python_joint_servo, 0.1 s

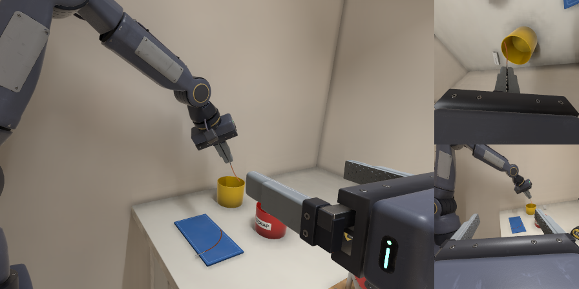R joints 16 26 12 98 59 80 60, 451 -72 288, -6 99 -10, 100 6 -2, 110. L joints -7 27 -30 93 -8 23 54, 583 396 137, 53 16 -83, -80 40 -44, 2. Torso joints 474. Camera 277 -252 384, 37 88 -28, 93 -37 6
right.servo_j([0.287, 0.453, 0.215, 1.714, 1.027, 1.402, 1.039])
right.gripper.move(0.110)
left.servo_j([-0.119, 0.467, -0.522, 1.623, -0.144, 0.395, 0.935])
left.gripper.move(0.002)
torso.move(0.474)

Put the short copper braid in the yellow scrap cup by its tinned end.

left.servo_j([-0.119, 0.490, -0.524, 1.587, -0.184, 0.410, 0.888])
left.gripper.move(0.000)
